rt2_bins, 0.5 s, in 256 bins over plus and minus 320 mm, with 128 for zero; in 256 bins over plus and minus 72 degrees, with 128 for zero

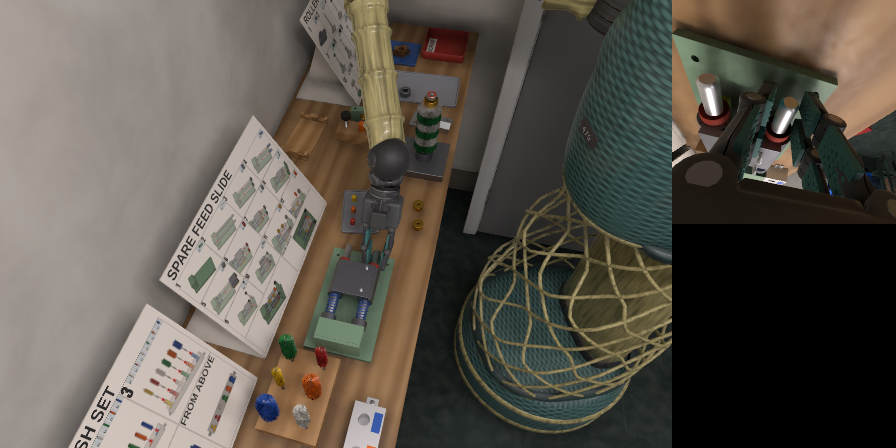R 589 28 46, 18 45 -87, -93 36 0, 26. Base. Camera 694 617 1021, -2 -58 -82, -99 11 -5

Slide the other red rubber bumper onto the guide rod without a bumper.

0 128 128 128 128 128 128 173 128 128 128
